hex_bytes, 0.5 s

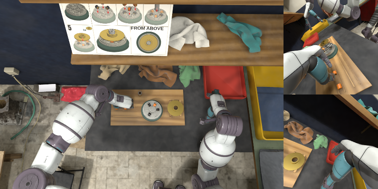R 356 1040 206, 0 100 0, 19 0 98, 119, tips 21 -14 152, 30 130 154, 6 130 155. L -94 1143 229, 0 100 -1, -100 0 0, 12, tips 21 -35 153, 23 -81 154, 9 -55 93. Base. Camera 1209, 0 97 26, 100 0 0

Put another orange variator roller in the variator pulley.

80080080080080080000080080080080080080080080080080580287680A8017DCE54800800800800800800800800800800800800
